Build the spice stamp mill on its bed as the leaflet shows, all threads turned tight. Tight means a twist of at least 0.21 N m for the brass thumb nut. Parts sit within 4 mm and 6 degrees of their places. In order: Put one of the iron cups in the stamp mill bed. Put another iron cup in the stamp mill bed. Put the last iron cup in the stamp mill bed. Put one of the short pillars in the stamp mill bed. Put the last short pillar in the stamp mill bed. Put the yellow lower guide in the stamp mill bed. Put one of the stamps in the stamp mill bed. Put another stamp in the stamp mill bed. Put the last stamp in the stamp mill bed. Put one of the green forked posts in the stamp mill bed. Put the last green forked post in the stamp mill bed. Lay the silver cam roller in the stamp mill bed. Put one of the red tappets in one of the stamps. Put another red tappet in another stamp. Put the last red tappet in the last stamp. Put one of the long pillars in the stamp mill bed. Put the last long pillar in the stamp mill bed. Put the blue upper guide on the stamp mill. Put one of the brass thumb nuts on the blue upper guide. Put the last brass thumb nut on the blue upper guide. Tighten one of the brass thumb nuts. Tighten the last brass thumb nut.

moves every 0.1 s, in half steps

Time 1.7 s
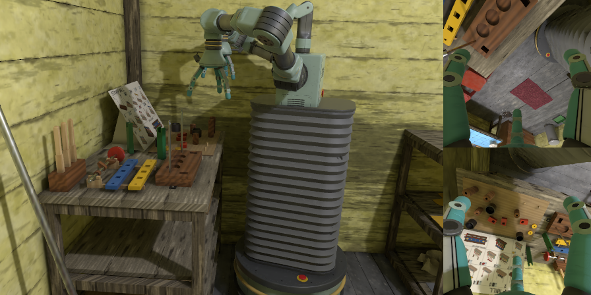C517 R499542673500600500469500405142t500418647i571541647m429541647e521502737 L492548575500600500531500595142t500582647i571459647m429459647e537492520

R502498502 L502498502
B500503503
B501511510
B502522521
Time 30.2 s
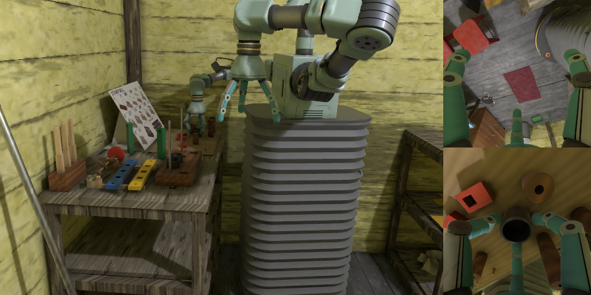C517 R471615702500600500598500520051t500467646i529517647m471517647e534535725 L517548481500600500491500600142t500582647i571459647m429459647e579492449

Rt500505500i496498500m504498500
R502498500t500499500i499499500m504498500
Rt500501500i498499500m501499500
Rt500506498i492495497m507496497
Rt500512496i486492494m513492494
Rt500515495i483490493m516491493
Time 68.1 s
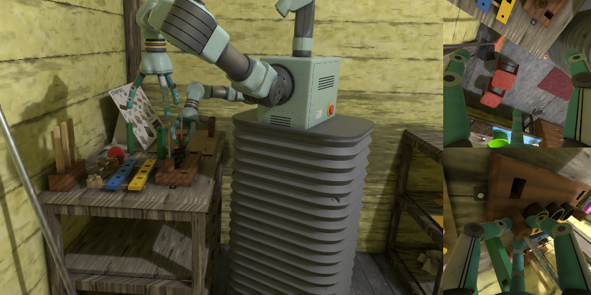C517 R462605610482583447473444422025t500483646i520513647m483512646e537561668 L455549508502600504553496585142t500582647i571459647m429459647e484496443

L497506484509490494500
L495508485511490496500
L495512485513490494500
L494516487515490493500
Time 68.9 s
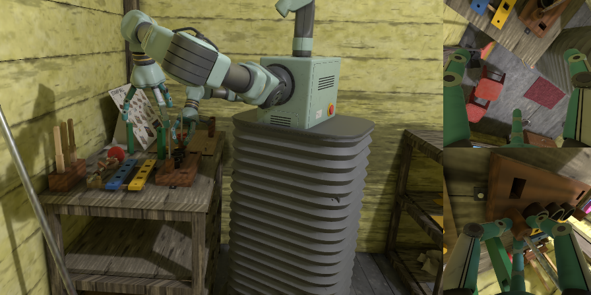C517 R462605610482583447473444422025t500483645i520513647m483512646e537561668 L452555505510597522543476587142t500582647i571459647m429459647e485512435

L493526516516498489500e474570501
L492526522516500489500e468574506
L493524530516502489500e462568515
L493522538514506487500e455566522
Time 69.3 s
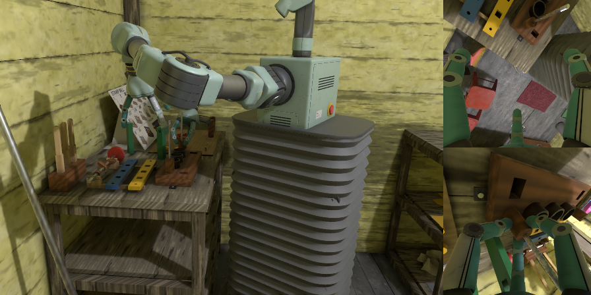C517 R462605610482583447473444422025t500483645i520513647m483512646e537561668 L450560510517593532541464584142t500582647i571459647m429459647e481524435

L492520546512510490500
L493516552510512490500e446554540
Re498500498 L492512556509512492500e445544544
Re495500497 L492506560505514493500e442532551
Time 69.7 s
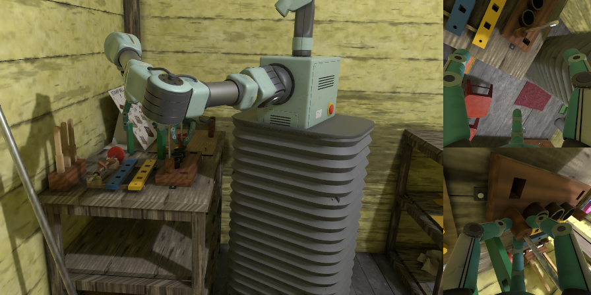C517 R462605610482583447473444422025t500483645i520513647m483512646e537561668 L449563518524590537544456579142t500582647i571459647m429459647e472533441

L493500562501514496500e439520558
Re495500497 L492496567498516500500e436506564
Re495500497 L489494563492512503500e444494563
Re495504497 L488494559489512508500e446484564
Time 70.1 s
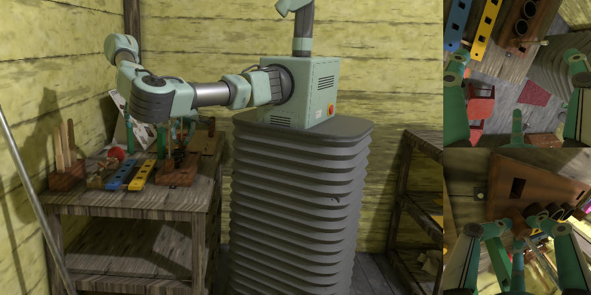C517 R462605610482583447473444422025t500483645i520513647m483512646e537561669 L447563530528590532550458575142t500582647i571459647m429459647e462535451

L487488555488510510500e451476566
L487486551486508511500e457468565
L488480545484506513500e462456562
L487478541482504515500e468452559
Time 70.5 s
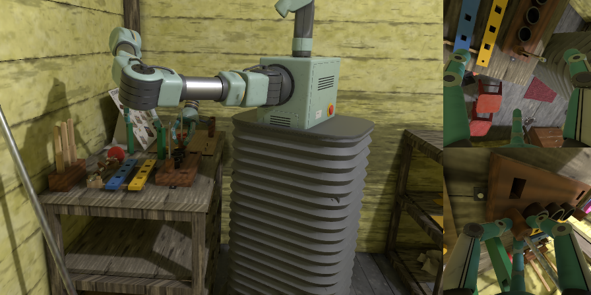C517 R462605610482583447473444422025t500483645i520513647m483512647e537561669 L444562538523595522557468576142t500582647i571459647m429459647e454530461

L486474535483504517500e473448556
L487474529483502517500e479450551
L488474524483502517500e484450546
L487472519485500517500e489450541
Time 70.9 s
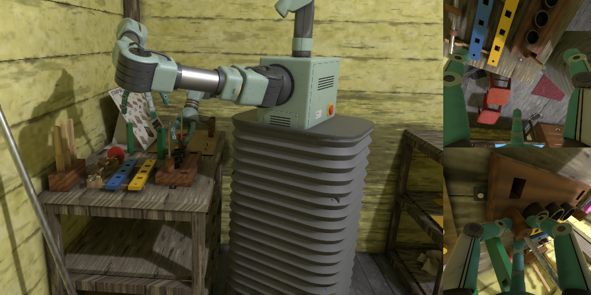C517 R462605610482583447473444422025t500483645i520513647m483512647e537561669 L441557543514598512560482578142t500582647i571459647m429459647e451521470

L488472514485500517500e494448536
L488472510486498515500e497452531
L490474510488498514500e499456529
L491478508490498512500e500464522
